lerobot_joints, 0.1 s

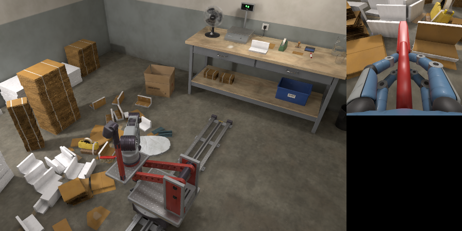R joints 59 94 97 -81 -59 77, 666 -225 127, 74 41 -53, 49 -87 0, 15, tips 19 -16 146, 18 15 146, -18 4 145, -18 -5 146. Torso joints 26. Base. Camera -793 1152 2169, 39 -69 -61, -87 -50 0
{"j1.pos": 58.9, "j2.pos": 94.1, "j3.pos": 97.4, "j4.pos": -81.2, "j5.pos": -59.1, "j6.pos": 76.7, "grip.pos": 12, "thumb_x.pos": 18.7, "thumb_y.pos": -16.3, "thumb_z.pos": 145.9, "index_x.pos": 18.4, "index_y.pos": 14.8, "index_z.pos": 146.0, "middle_x.pos": -18.4, "middle_y.pos": 3.8, "middle_z.pos": 145.4, "ring_x.pos": -18.4, "ring_y.pos": -5.3, "ring_z.pos": 145.6, "t1.pos": 26.4, "forward.pos": 0.0, "left.pos": 0.0, "turn_left.pos": 0.0}

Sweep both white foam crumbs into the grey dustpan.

{"j1.pos": 60.0, "j2.pos": 90.2, "j3.pos": 106.5, "j4.pos": -73.0, "j5.pos": -62.2, "j6.pos": 71.9, "grip.pos": 0, "thumb_x.pos": 18.2, "thumb_y.pos": 12.9, "thumb_z.pos": 129.9, "index_x.pos": 16.4, "index_y.pos": -27.2, "index_z.pos": 117.0, "middle_x.pos": -18.4, "middle_y.pos": -33.4, "middle_z.pos": 115.3, "ring_x.pos": -18.4, "ring_y.pos": 32.3, "ring_z.pos": 116.3, "t1.pos": 26.4, "forward.pos": 0.0, "left.pos": 0.2, "turn_left.pos": 0.0}
